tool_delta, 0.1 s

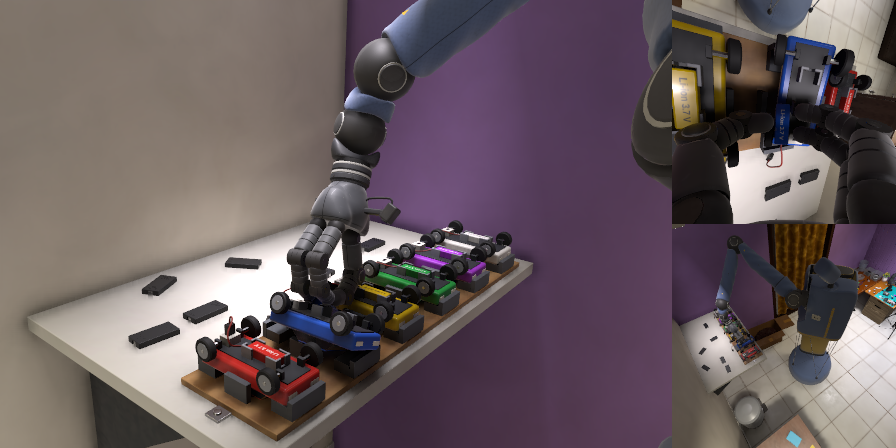R -5 362 748, -17 88 -45, -50 -47 -73, 23, tips 0 -24 158, 15 22 160, -15 22 160. Base. Camera 1231, 1 31 95, 100 -3 0

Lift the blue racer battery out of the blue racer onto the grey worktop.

R500500500500500500489t500506500i500495500m500495500
